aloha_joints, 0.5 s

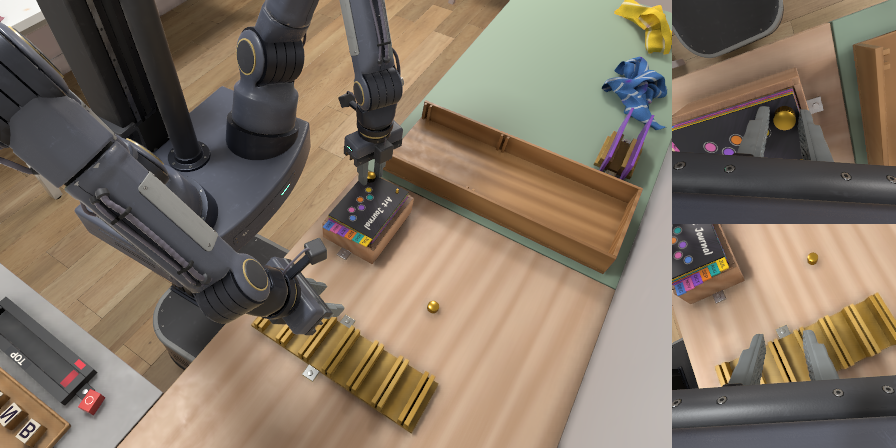R joints 3 18 -10 120 36 37 71, 423 -163 155, 24 56 -79, 92 -39 0, 38. L joints -20 23 -11 131 -29 33 9, 325 168 88, 0 0 -100, 44 90 0, 29. Torso joints 495. Base. Camera 626 -473 849, -31 51 -80, 85 52 0
[-0.348, 0.402, -0.198, 2.292, -0.514, 0.569, 0.158, 0.27, 0.044, 0.311, -0.168, 2.092, 0.625, 0.641, 1.238, 0.35, 0.495, 0.000, 0.000, 0.000]

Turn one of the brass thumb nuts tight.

[-0.631, 0.449, -0.526, 2.290, -0.261, 0.521, 1.098, 0.27, 0.045, 0.311, -0.168, 2.092, 0.626, 0.641, 1.237, 0.35, 0.495, 0.000, 0.000, 0.000]
